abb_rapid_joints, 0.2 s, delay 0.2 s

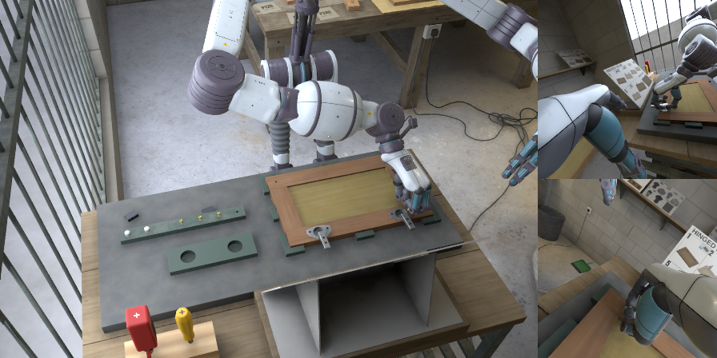R joints 90 26 -107 107 24 -68 93, 675 66 62, 19 1 -98, 97 17 19, 0, tips 24 45 133, 27 69 135, 9 55 88. L joints 52 53 -33 83 111 -68 -43, 712 318 190, -4 -42 -91, -55 76 -33, 119, tips 21 14 152, 30 -130 154, 6 -130 154. Torso joints 555. Base. Camera 1407 -522 1078, -67 18 -72, 26 96 0
T_ROB_R: MoveAbsJ [90.4,25.9,-107.4,107.0,24.0,-68.2,92.7], vmax, fine, tool0;
T_ROB_R: g_MoveTo 0.0;
T_ROB_R: Set_thumb [23.9,44.9,133.4];
T_ROB_R: Set_index [27.3,69.2,135.2];
T_ROB_R: Set_middle [8.6,54.5,88.0];
T_ROB_L: MoveAbsJ [52.5,53.1,-33.5,82.9,111.0,-67.9,-43.2], vmax, fine, tool0;
T_ROB_L: g_MoveTo 119.0;
T_ROB_L: Set_thumb [21.4,13.5,151.9];
T_ROB_L: Set_index [29.9,-129.6,153.6];
T_ROB_L: Set_middle [5.8,-130.1,154.5];
Set_torso [555.0];
Set_base [0.0,0.0,0.0];

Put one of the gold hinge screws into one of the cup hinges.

T_ROB_R: MoveAbsJ [90.7,25.8,-106.8,105.6,28.7,-66.6,90.5], vmax, fine, tool0;
T_ROB_R: g_MoveTo 0.1;
T_ROB_R: Set_thumb [24.0,46.0,133.0];
T_ROB_R: Set_index [27.3,67.9,134.6];
T_ROB_R: Set_middle [8.6,54.5,87.9];
T_ROB_L: Set_index [30.0,-129.6,153.6];
Set_base [0.0,-0.2,0.0];
